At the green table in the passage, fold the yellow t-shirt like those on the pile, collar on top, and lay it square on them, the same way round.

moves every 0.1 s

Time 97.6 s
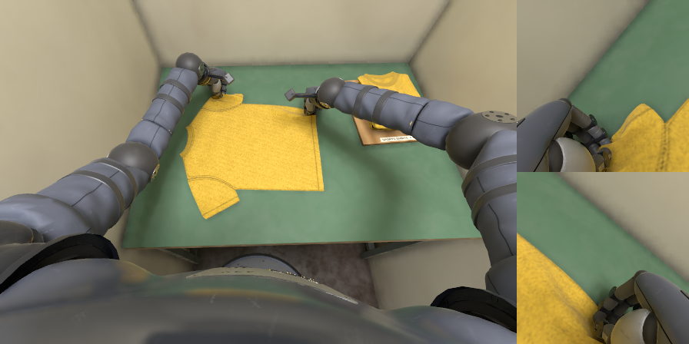C563 R546657382500600500501500600000t515548621i520558625m504555624r488554622l473555609e592578299 L469656403500600500469500405000t515452619i520440625m504444623r488446622l473444609e439606304 E508563

Rt500493505i501498501m500498502r500494500l500495500 Lr500501500
Rt500499502i501495500m500496500r500494500l500495500 Lt504479489i500522491m501506498r500501500l500501500
Rt500503501i500495500m500495500l500496500 Ll500501500
Rt500504500i500494500m500495500 Lr500501500
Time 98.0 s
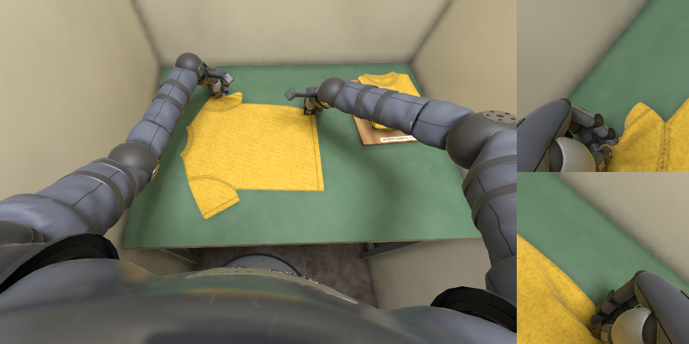C563 R546656382500600500501500600000t515544625i521555626m504552625r487548622l472550609e593578299 L469657403500600500469500405000t517450619i529446624m504443624r488447622l472445609e439605304 E508563

Ri500493499m500495500 Li491516493m500507497r500501500l500501500
Ri500492498m500495499 Lt503480489m500508497r500502500l500501500
Rt502518494i499489496m501495497
Rt504532486i498483493m501492495 Li493517493l500501500
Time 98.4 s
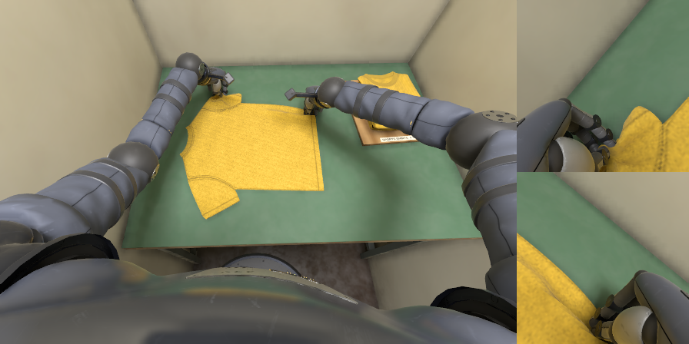C563 R546657382500600500501500600000t514546625i521552626m504548625r488547622l473549609e592578299 L469657403500600500469500405000t514449619i525445625m503443624r488448622l472446609e439606304 E508563

R500502500t506540479i497479490m501490494 Lt505480488i494518492l500501500
Ri498478489 Li496519491m501509496
Lt509479488i500521491r500501500l500501500
Rm503491495
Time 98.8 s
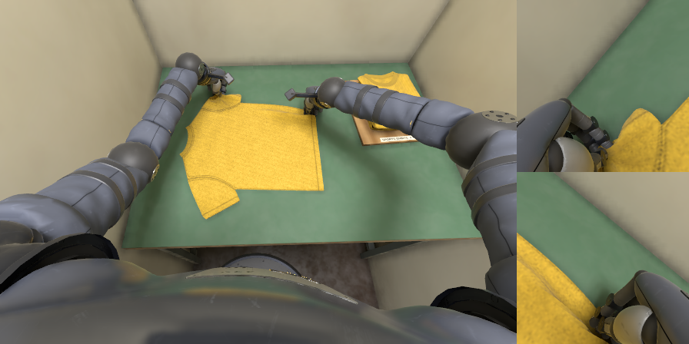C563 R546657382500600500501500600000t513551623i522552626m502548625r488547622l473549609e592578299 L469656403500600500469500405000t511449619i522444625m503441625r488449622l472447609e439606304 E508563

Rt507533481 Lt508479488
Lm501511495
hold
hold
Ll500501500
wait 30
R499496501501500500500
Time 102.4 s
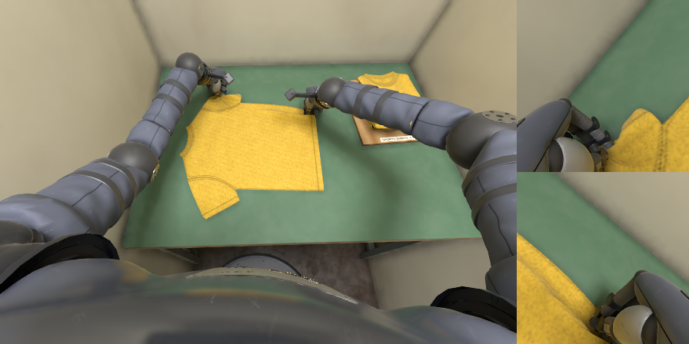C563 R546657382500600500501500600000t514551623i522552626m504549625r488547622l473549609e592578299 L469656403500600500469500405000t511449619i522445625m503441626r488449622l472448609e439605304 E508563

R499490501502501500500t505525487i498482492m500492496r500501500l500501500
R500485501502501500500t502500498i499499499m500503499r500507500l499507500
R501484500502500500500t502493501i500498499m500502500r500505500l499505500
R500487498502500500500t503485501i501506499m500511501r500509500l500512500
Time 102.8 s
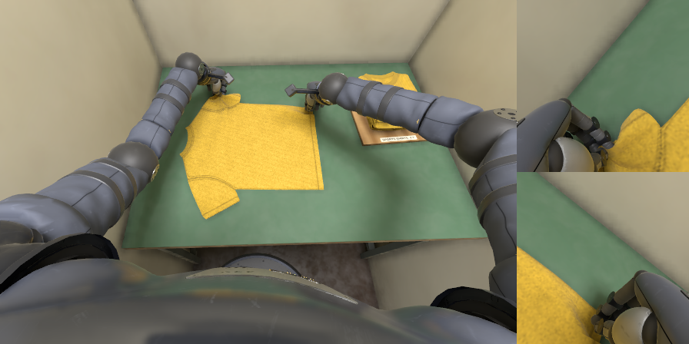C563 R546651382500600503502497600000t514549623i521556627m504550625r488552622l472554609e595576298 L469656403500600500469500405000t511449619i522445625m503441626r488449622l472448609e439605304 E508563

R500492496502500500500t502482501i500512499m500520502r500516500l500515500e507493499
R500496496t501477502i501520500m500522501r500520500l500521500e505496499
Rt500479500i500517499m501513499r500514500e503500498
R500500499t499485500i500510499m501509499r500510500l501511500
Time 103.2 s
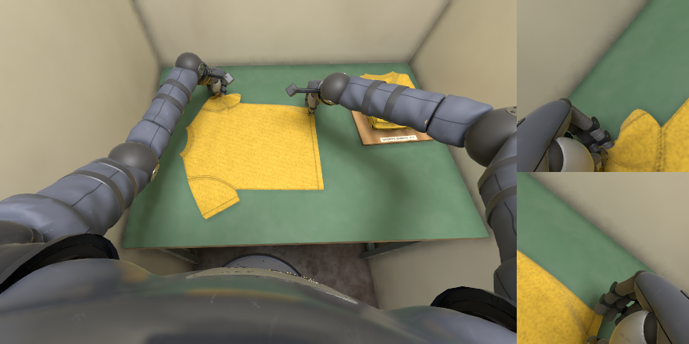C563 R546649381500600505502495600031t516526625i522573626m504571626r488570622l472574609e597574298 L469656403500600500469500405000t511449619i522445625m503441626r488449622l472448609e439605304 E508563

Rr500506500
R500500500i500501500
hold
R500501500
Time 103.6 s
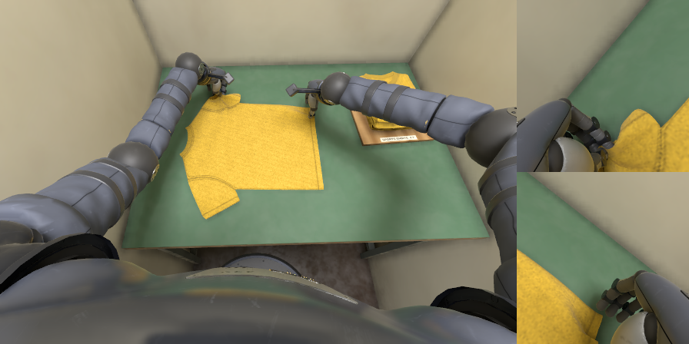C563 R546649381500600505502495600043t515518624i521576625m504576625r487576622l473579609e597574297 L469656403500600500469500405000t511449619i522445625m503441626r488449622l472448609e439605304 E508563

R500504500
R499507501
R499509501
R499511500
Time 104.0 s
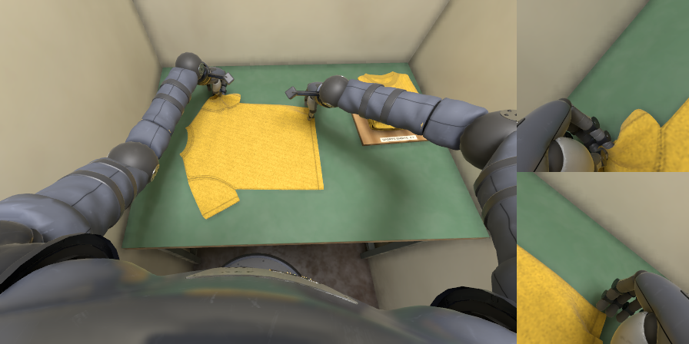C563 R546652381500600505501495600044t515518624i521576625m504576625r487576622l473579609e596576297 L469656403500600500469500405000t511449619i522445625m503441626r488449622l472448609e439605304 E508563

R499512500
R499512500
R500510500
R500508500
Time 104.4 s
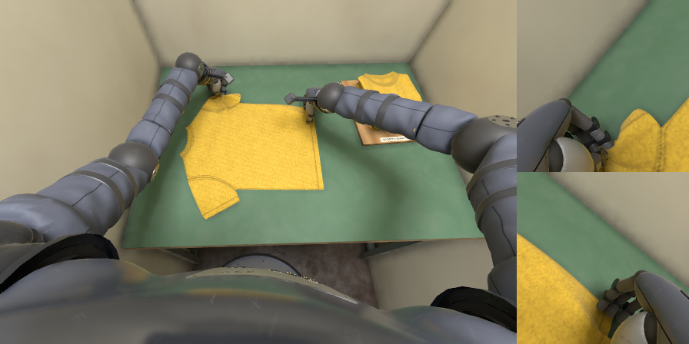C563 R546656381500600505502495600043t515518624i521576625m504576625r487576622l473579609e595579297 L469656403500600500469500405000t511449619i522445625m503441626r488449622l472448609e439605304 E508563

R499505500
Lm502512495
hold
Rt501500500
Rt501502500i500498500m500498500r500498500l500497500
Rt502507500i500497500r500495500l500494500 Lt507478488
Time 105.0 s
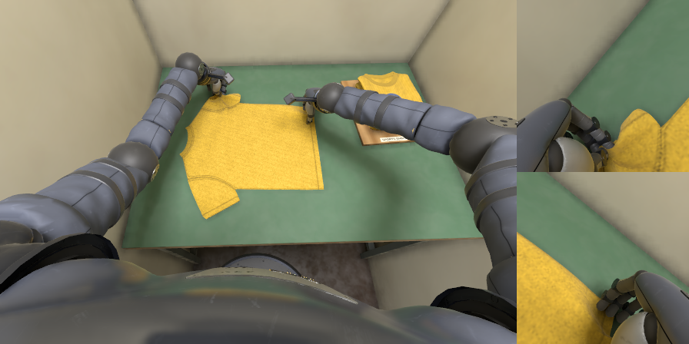C563 R545656381500600505502495600043t514518624i521576625m504576625r487576622l473579609e594579297 L469656403500600500469500405000t512450619i523446625m504442626r488449622l472448609e439605304 E508563

R500503499t502515498i500493499m500496499
Rt503527494i500488498m500494498r500496500 Lr500501500
R501503499t504534489i499484496m500490497r500497500l500497500
R500501499i499486497m500490498r500495500l500496500
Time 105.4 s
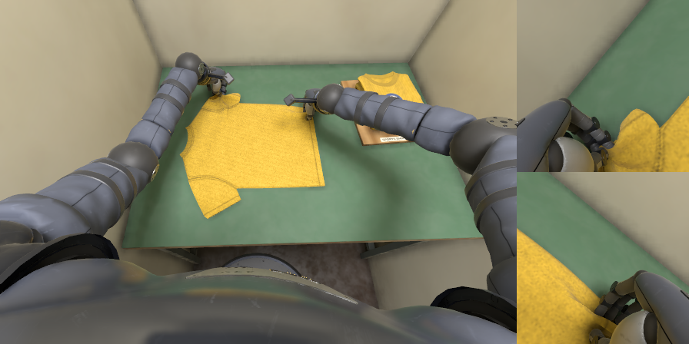C563 R546657380500600505501495600009t517542619i521564623m504569623r488571622l473573609e595579297 L469656403500600500469500405000t512449620i523445625m504441626r488450622l472448609e439605304 E508563

R500500499t501511496m500492499r500494500l500494500e501497501
R500500499t500502500i500494499m500496500r500494500l500494500
R500500499t500501501i500494499m500497500r500494500l500494500
Rt500499501i500495499m500498500l500495500
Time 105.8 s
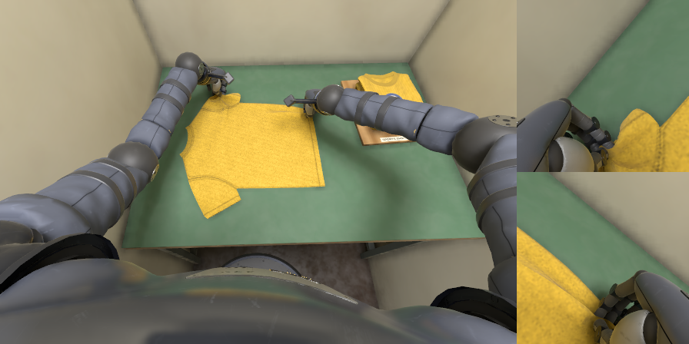C563 R545657380500600505502495600000t517547618i520561623m504563623r488563622l472566610e595579297 L469656403500600500469500405000t512449620i523445626m504441626r488450622l472448609e439605304 E508563

R500500499t500502500i500493499m500497500r500496500
R500500498m500497500l500497500
Rt500506498i500492498m500496500r500498500
R500501499t501511495i500489496m500495498r500498500l500498500
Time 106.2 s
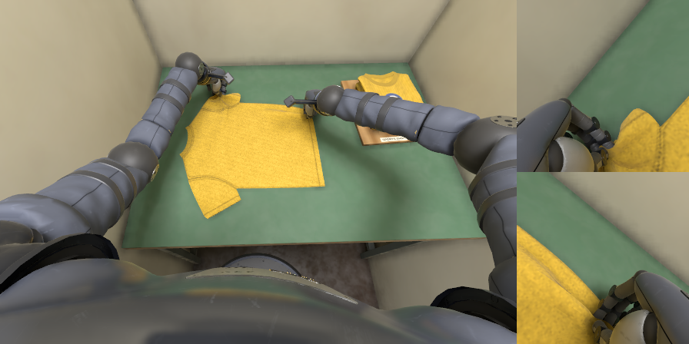C563 R545657379500600505502495600000t517546619i521560624m504561624r488560622l472562610e596579297 L469656403500600500469500405000t512449620i523445626m504441626r488450622l472448609e439606304 E508563

R500501499t502515493i500487495m500493498l500498500
R500501499t502518491i499485494m500493497r500498500
R500501499t502519491i499484494m500493498l500498500
Rt502519490i499483494m501492497r500498500
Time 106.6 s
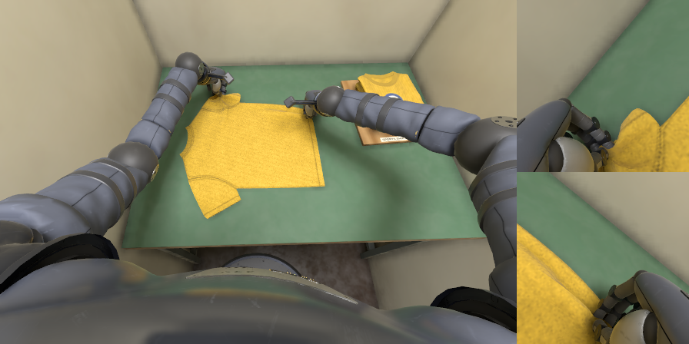C563 R545657379500600505502495600000t517547619i521560625m504559624r488557622l472559610e596579297 L469656403500600500469500405000t512449620i523445626m504441626r488450622l472448609e439605304 E508563

Rt502520489i499482493l500498500
Rm501491497r500498500
Rt502521489i498481493
Rl500499500
Ri500480492m500491496r500499500
Rt503522488r500498500l500498500
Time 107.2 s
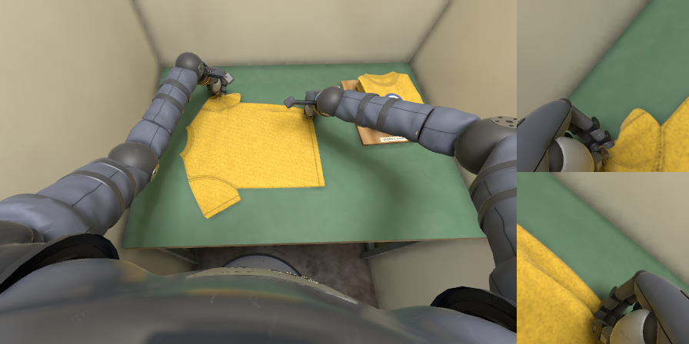C563 R545657379500600505502495600000t517547620i520561625m505558625r488555622l472557610e596579297 L469656403500600500469500405000t512449620i523445626m504441626r488450622l472448609e439605304 E508563

Ri500479492m500490496
R500501500
Rt502523488
Rr500499500l501499500
Rt502524487i498479491 Le509503498
